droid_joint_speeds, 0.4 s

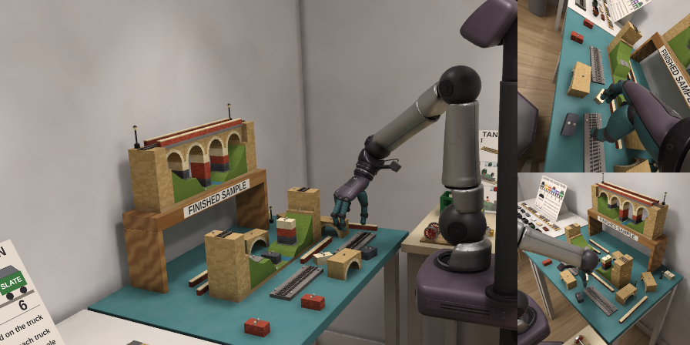R joints 4 2 -28 121 43 65 -112, 371 -53 102, 1 0 -100, 53 85 1, 63, tips 15 7 124, 24 86 126, 7 86 125, -10 41 66, -22 39 59. Torso joints 531. Camera -161 1477 643, 46 -86 -23, -88 -46 -6

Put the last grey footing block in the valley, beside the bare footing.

[0.12, 0.18, -0.05, 0.15, -0.04, 0.10, -0.67, 0.34, 0.000, 0.000, 0.000, 0.000, 0.000, 0.000, 0.000, 0.000, 0.000, 0.000, 0.000, 0.000, 0.000, 0.000, 0.000, 0.000]
